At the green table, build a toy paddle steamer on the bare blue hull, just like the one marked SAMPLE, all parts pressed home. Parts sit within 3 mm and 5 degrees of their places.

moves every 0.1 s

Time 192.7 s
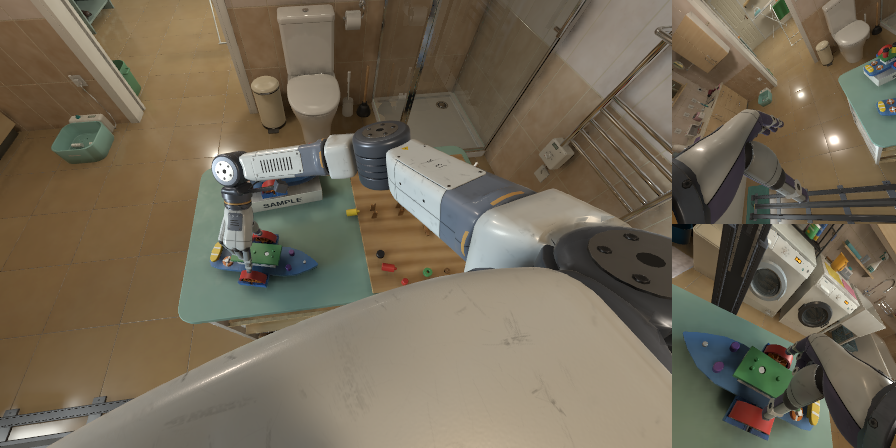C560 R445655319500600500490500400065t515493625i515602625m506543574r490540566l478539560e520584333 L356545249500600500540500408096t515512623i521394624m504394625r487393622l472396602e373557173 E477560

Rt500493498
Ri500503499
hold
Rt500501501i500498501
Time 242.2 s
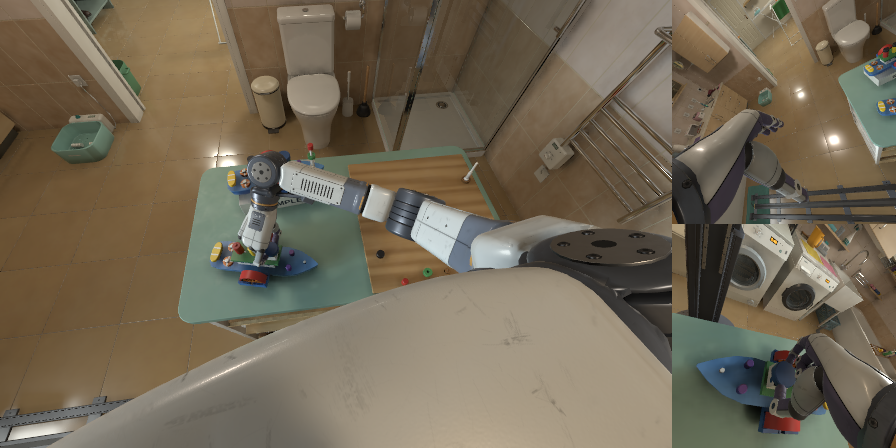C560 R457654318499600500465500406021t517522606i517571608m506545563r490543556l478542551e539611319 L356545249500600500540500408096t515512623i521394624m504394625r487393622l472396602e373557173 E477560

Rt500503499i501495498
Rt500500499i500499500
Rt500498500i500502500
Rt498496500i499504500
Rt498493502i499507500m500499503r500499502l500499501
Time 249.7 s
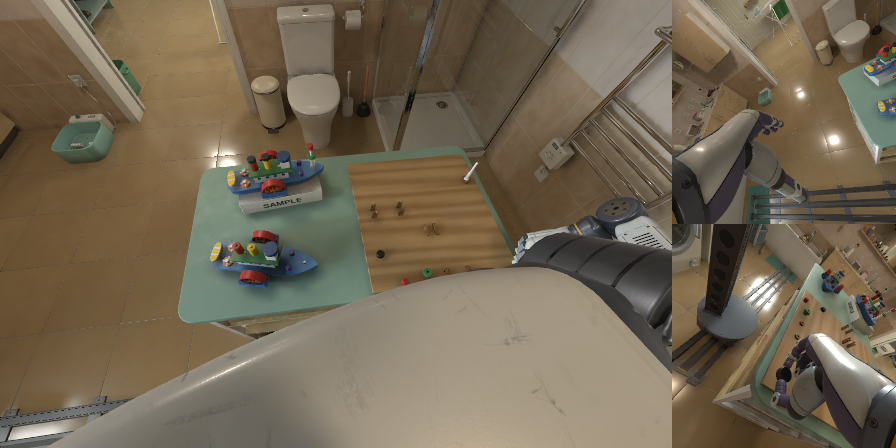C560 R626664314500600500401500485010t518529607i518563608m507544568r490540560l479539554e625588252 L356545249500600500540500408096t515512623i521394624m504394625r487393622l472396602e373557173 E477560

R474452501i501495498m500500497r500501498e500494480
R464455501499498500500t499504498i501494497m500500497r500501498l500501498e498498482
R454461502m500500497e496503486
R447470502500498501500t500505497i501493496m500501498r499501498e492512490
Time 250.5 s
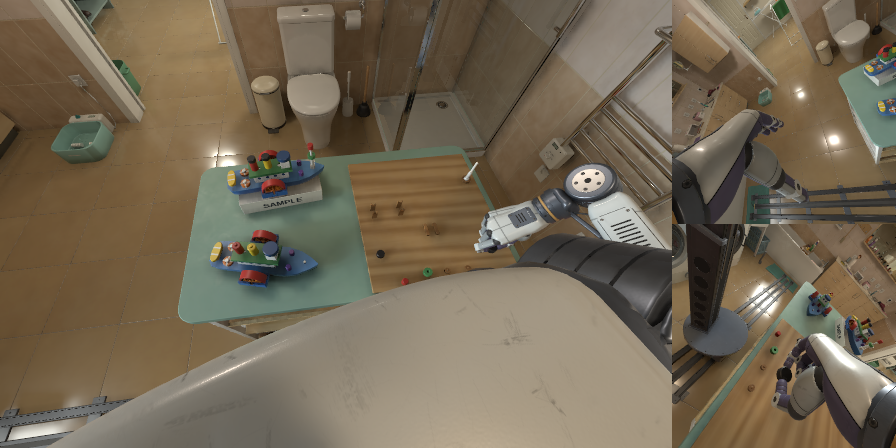C560 R589642316501600500402501478010t518529606i518563608m507545563r490542556l478541551e622591245 L356545249500600500540500408096t515512623i521394624m504394625r487393622l472396602e373557173 E477560

R438498503500496501500
R438500503500495501500
R438500503500494501500
R437500503500494500500e500505535
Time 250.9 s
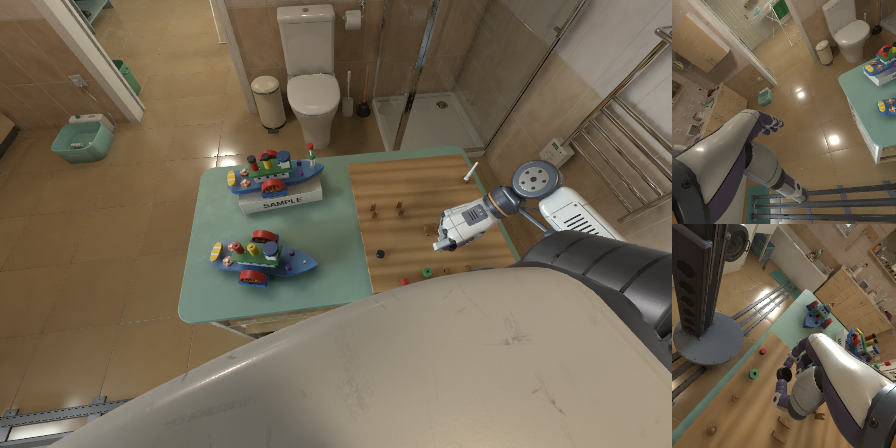C560 R565642316500600500404500471010t518529606i518563608m507545563r490543556l478542551e621595253 L356545249500600500540500408096t515512623i521394624m504394625r487393622l472396602e373557173 E477560

R437500503500494501500e501501543
R438500503500493501500
R438501503500492501500
R437500503501492501500e478520550
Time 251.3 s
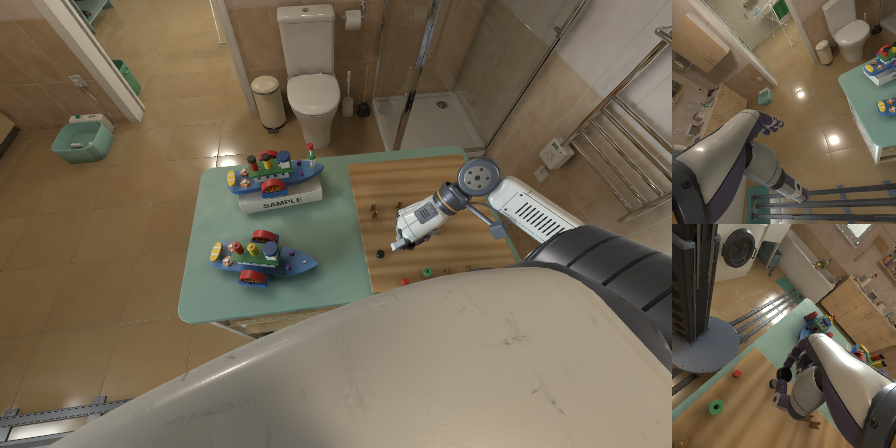C560 R541642317501600500407501462010t518529606i518563608m507545563r490543556l478542551e620596271 L356545249500600500540500408096t515512623i521394624m504394625r487393622l472396602e373557173 E477560

R437500503501492501500e468528546
R437500503500491501500e458534543
R437500503500490501500e450535541
R437500503500490501500e445533537
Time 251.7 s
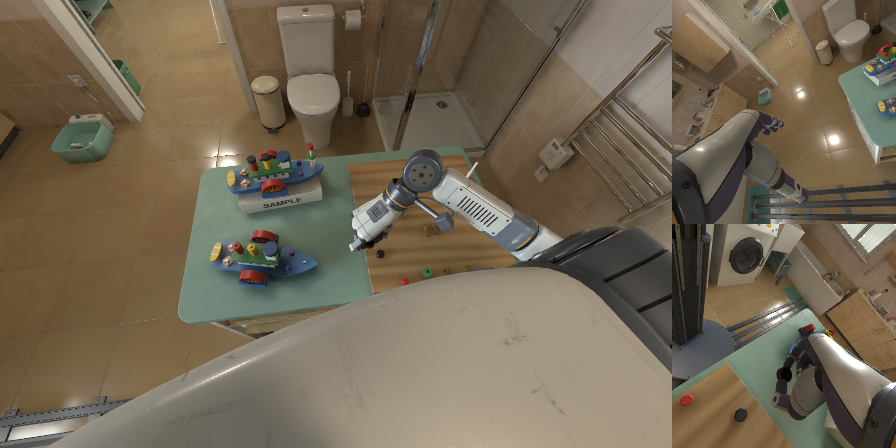C560 R516642318500600500413500451010t518529606i518563608m507545563r490543556l478542551e605608288 L356545249500600500540500408096t515512623i521394624m504394625r487393622l472396602e373557173 E477560

R438500503500490500500e441528534
R438500503500490500500e439523532
R438500502500490500500e438517529
R438500502500490501500e438512526
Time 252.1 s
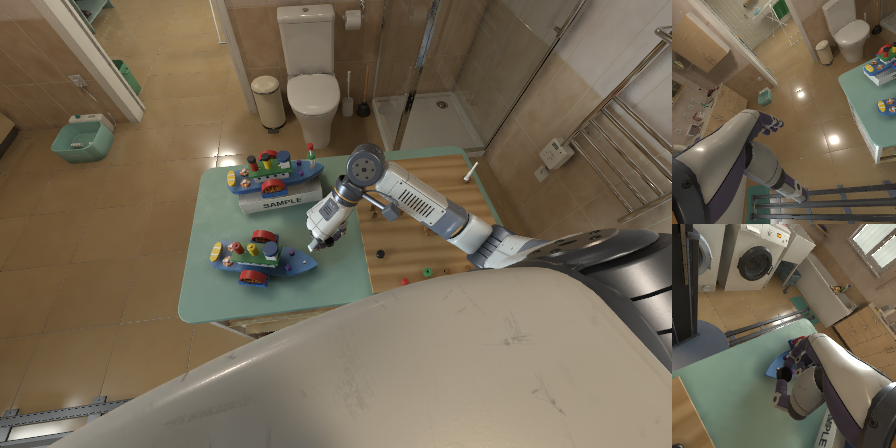C560 R492642318501600500420500440010t518529606i518563608m507545563r490543556l478542551e581618301 L356545249500600500540500408096t515512623i521394624m504394625r487393622l472396602e373557173 E477560

R438499502501490501500e438507523
R438500503501490501500
R438500503500490500500
R438500503500490500500
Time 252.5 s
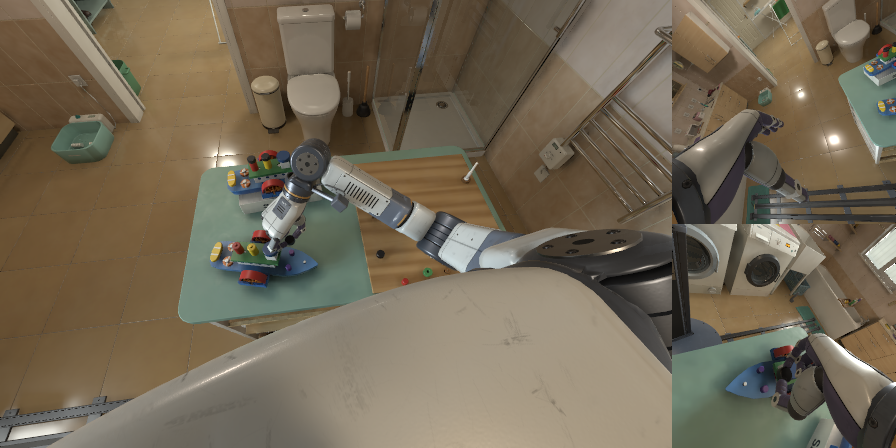C560 R468642319501600500429500429010t518529606i518563608m507545563r490543556l478542551e557619309 L356545249500600500540500408096t515512623i521394624m504394625r487393622l472396602e373557173 E477560

R439501502500491501500e442487518
R441502502501491501500e448481518
R447503502501493501500e453481514
R453503502500494501500
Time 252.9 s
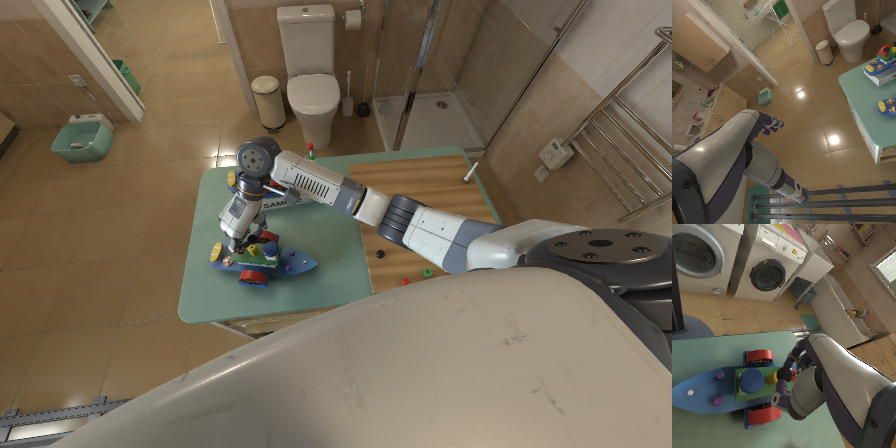C560 R448643320501600500437501422010t518529606i518563608m507545563r490543556l478542551e535613316 L356545249500600500540500408096t515512623i521394624m504394625r487393622l472396602e374557173 E477560

R461505501500496501500
R469506501500497501500
R479508501501498501500
R488509501500498500500
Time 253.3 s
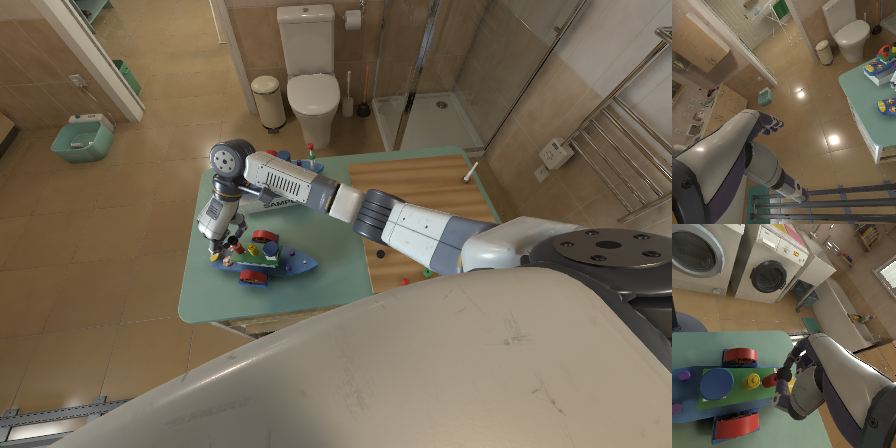C560 R435645320500600500441500419010t518529606i518563608m507545563r490543556l478542551e522608316 L356545249500600500540500408096t515512623i521394624m504394625r487393622l472396602e374557173 E477560

R495509501
R498505500
hold
R500500500501500501500
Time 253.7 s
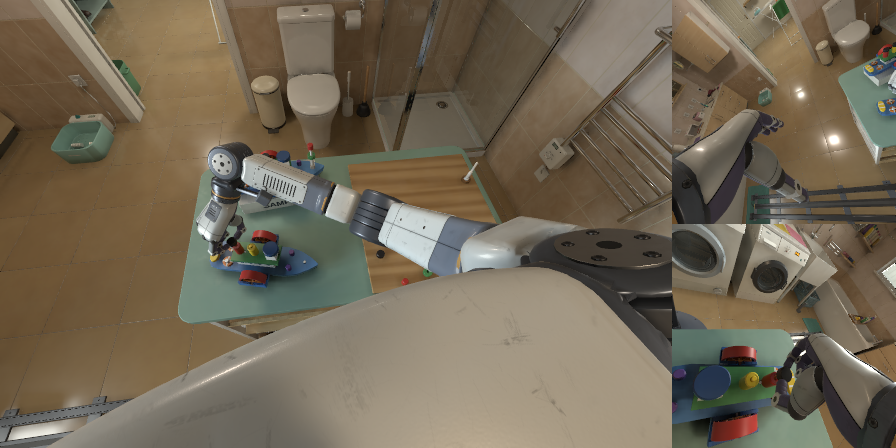C560 R434648320500600500442500419010t518529606i518563608m507545563r490543556l478542551e520608315 L356545249500600500540500408096t515512623i521394624m504394625r487393622l472396602e373557173 E477560

hold
R501500500
hold
hold
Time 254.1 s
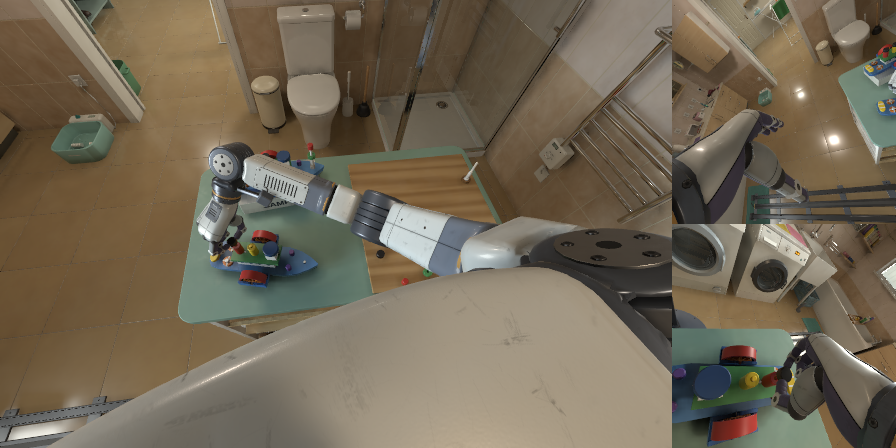C560 R434648320500600501442500419010t518529606i518563608m507545563r490543556l478542551e521608315 L356545249500600500540500408096t515512623i521394624m504394625r487393622l472396602e373557173 E477560

R501502500501500503500
R502504500502500505500
R503505500502500505500
R502504500
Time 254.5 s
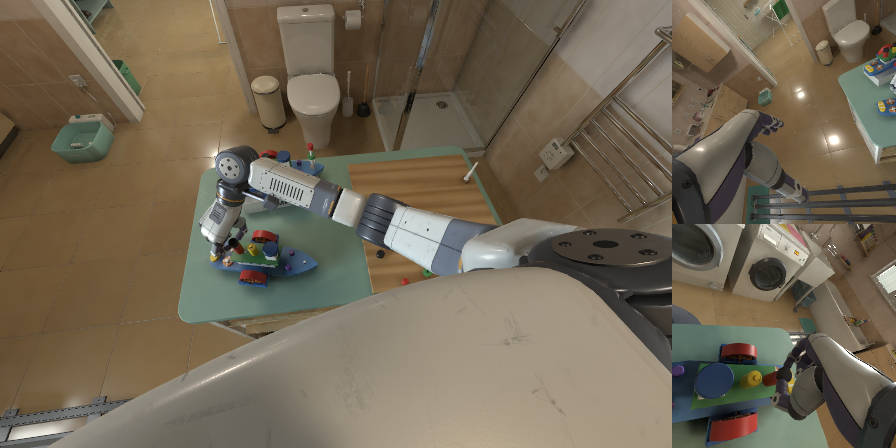C560 R435649320494600503442499419010t518529606i518563608m507545563r490543556l478542551e523610314 L356545249500600500540500408096t515512623i521394624m504394625r487393622l472396602e373557173 E477560

R501505501
R499505501
R499506500
R499506499
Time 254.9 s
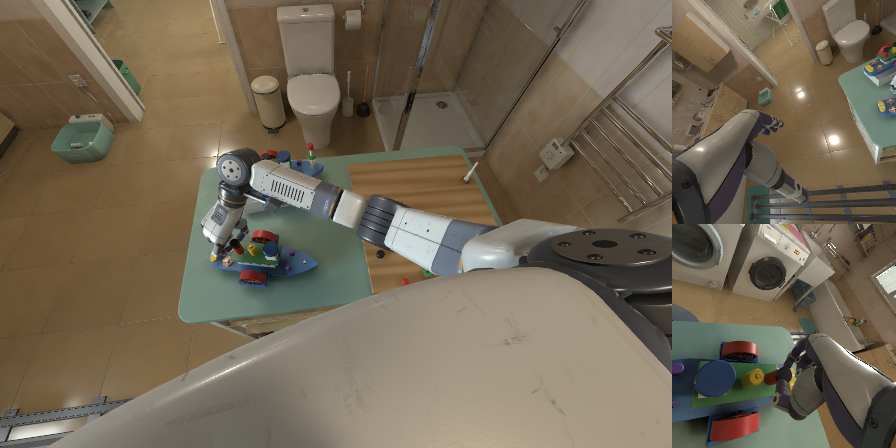C560 R435651320494600503442499419010t518529606i518563608m507545563r490543556l478542551e524611314 L356545249500600500540500408096t515512623i521394624m504394625r487393622l472396602e374557173 E477560

hold
R501502500
hold
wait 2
Rt500503499i501495498
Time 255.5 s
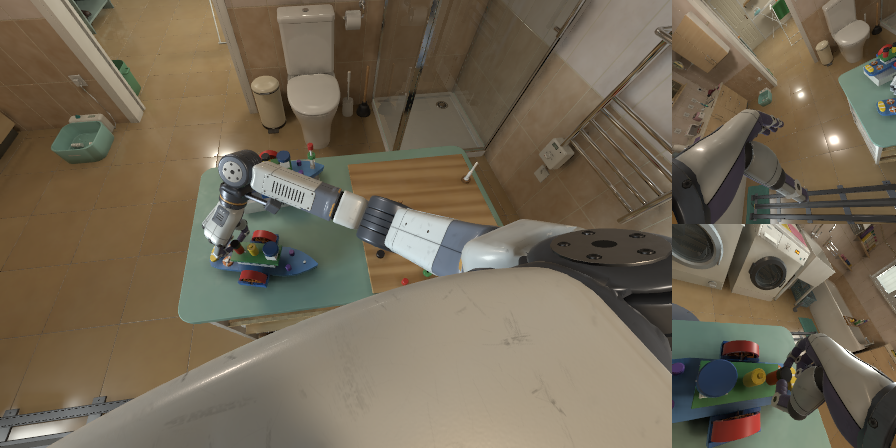C560 R435652320494600503442499419010t518529606i518563608m507545563r490543556l478542551e524611314 L356545249500600500540500408096t515512623i521394624m504394625r487393622l472396602e373557173 E477560

Rt500501500i500499500
Rt500498500i500502500
Rt500495501i500504500
Rt499493500i499507499m500499503r500499502l500499501
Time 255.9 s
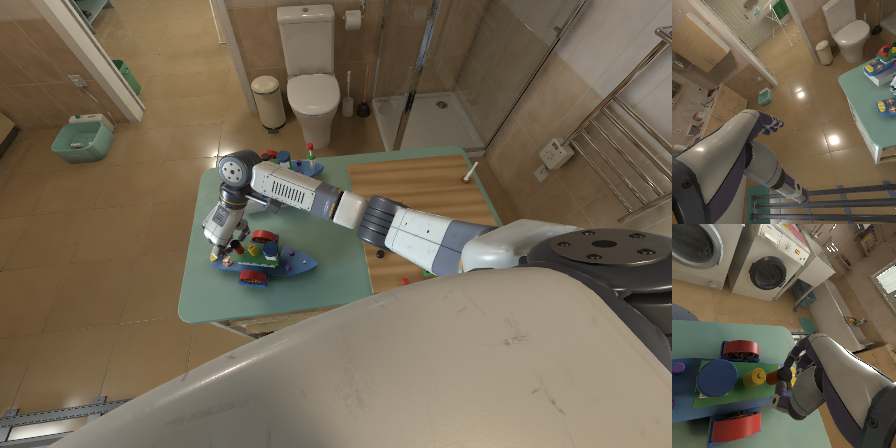C560 R435652320494600503442499419015t517526607i518566608m507545563r490543556l478542551e524611314 L356545249500600500540500408096t515512623i521394624m504394625r487393622l472396602e373557173 E477560

Rt499494500m500499507r500497503l500499503
Rt499498499m500498507r500499505l500499503
Ri500501500m500499507r500499503l501499505
R499497500t500501500m500500505r500500502
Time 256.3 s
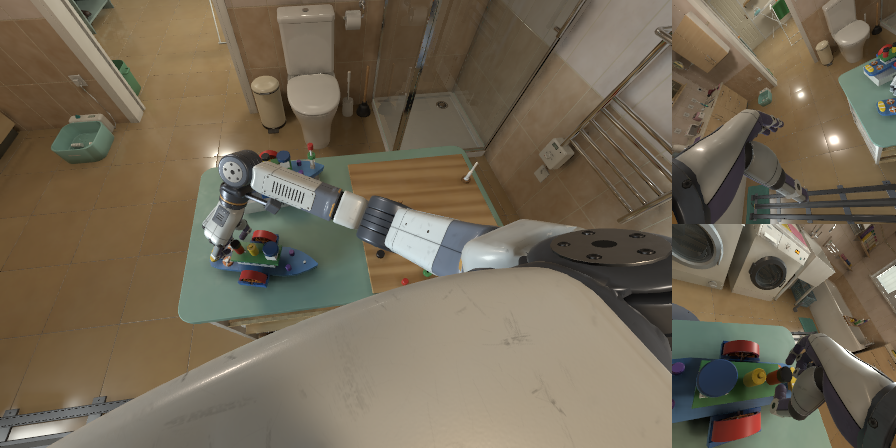C560 R435652320494600503442499419020t516523606i517571607m507543571r490541561l478540555e524611314 L356545249500600500540500408096t515512623i521394624m504394625r487393622l472396602e373557173 E477560

R500491500r500501504l500500503
R506486500r500500504l500500502
R517485501500501500500m500500501l500500502
R531487501500502500500t500497500i500502500
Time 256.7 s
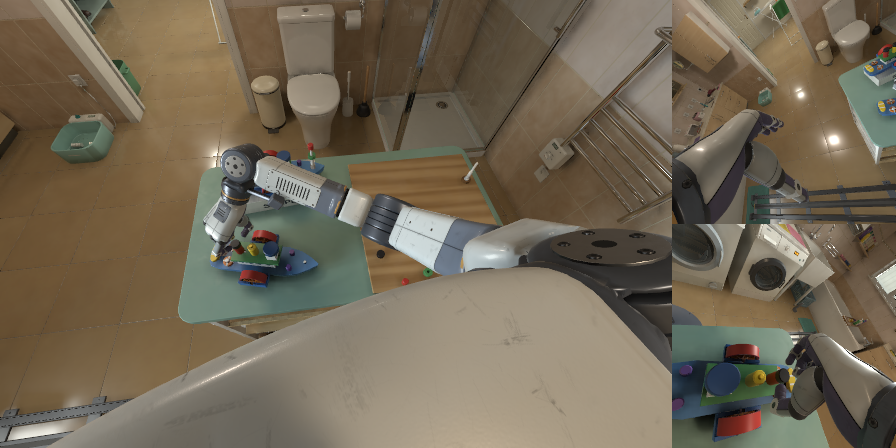C560 R437648321494600503441499419020t517523607i517571607m507544574r490541564l478540558e527611315 L356545249500600500540500408096t515512623i521394624m504394625r487393622l472396602e374557173 E477560

R543491502500503499500r500499501
R551494502499503499500r500499501l501499501
R557497502499503499500
R559498503499504499500r500500501
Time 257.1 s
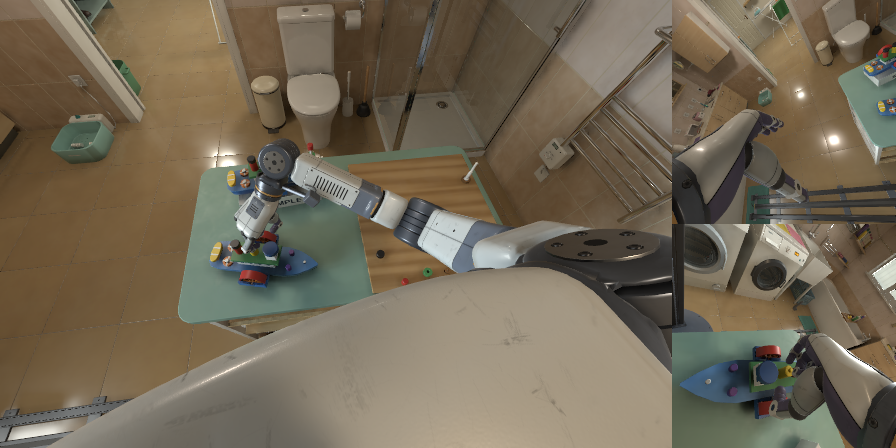C560 R458645322495600503438499422023t517520607i517573607m507543574r490540566l479539560e544615315 L356545249500600500540500408096t515512623i521394624m504394625r487393622l472396602e373557173 E477560

R560499503499505498500
R560499503499505498500
R560500502499505499500
R559500502499505499500
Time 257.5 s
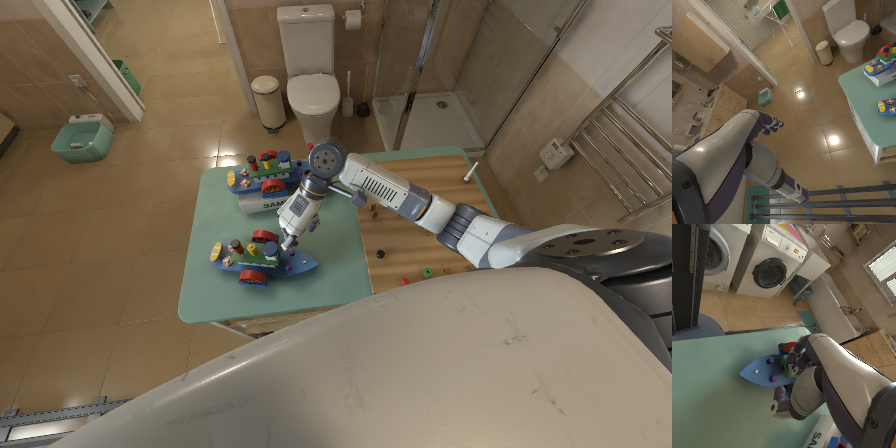C560 R479644323496600502433499426024t517520606i517573607m507543574r490540566l479539560e566615312 L356545249500600500540500408096t515512623i521394624m504394625r487393622l472396602e374557173 E477560

R558501502499505499500
R560503503499505498500e553489482
R559505503499505498500
R558508503499505499500
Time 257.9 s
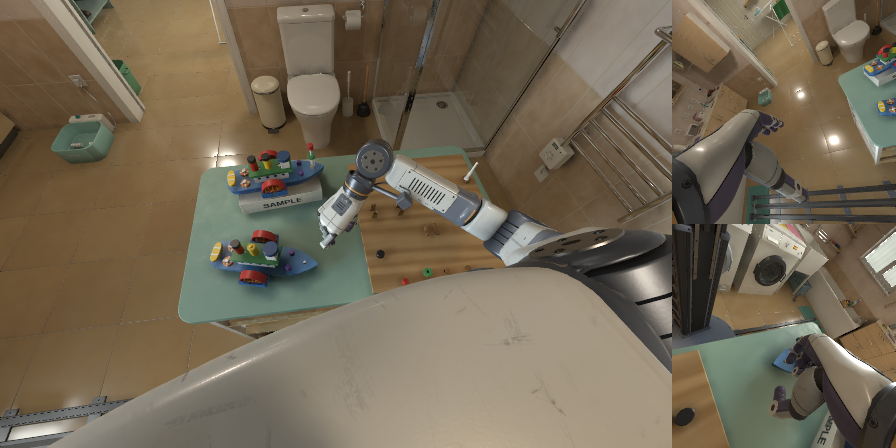C560 R504645324498600502427500431024t517520606i517573607m507543574r490540566l479539560e588611305 L356545249500600500540500408096t515512623i521394624m504394625r487393622l472396602e373557173 E477560

R557513503499505499500
R553519502499504499500
R549524502499504498500
R539528502
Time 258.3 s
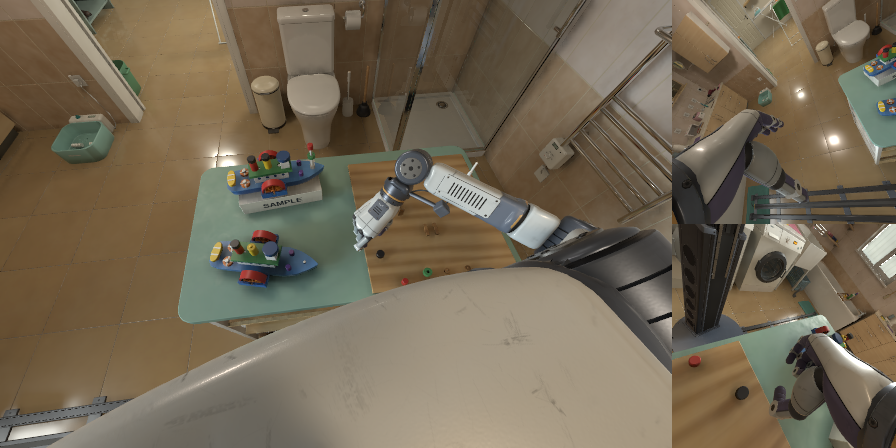C560 R524653325499600500424500436024t517520606i517573607m507543574r490540566l479539560e605603297 L356545249500600500540500408096t515512623i521394624m504394625r487393622l472396602e373557173 E477560

R529531501499502499500
R518531501500502500500
R510528501
R505523500500501499500
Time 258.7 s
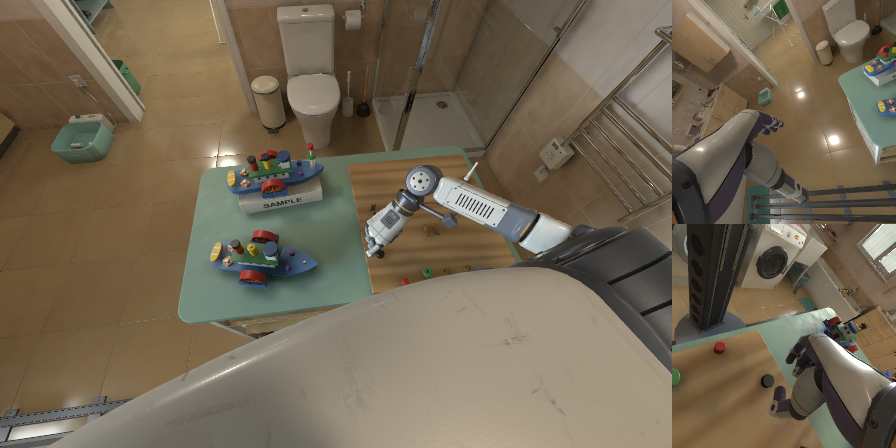C560 R531663326499600500422500437024t517520606i517573607m507543574r490540566l479539560e609602292 L356545249500600500540500408096t515512623i521394624m504394625r487393622l472396602e373557173 E477560

R502516500
R500510500
hold
hold
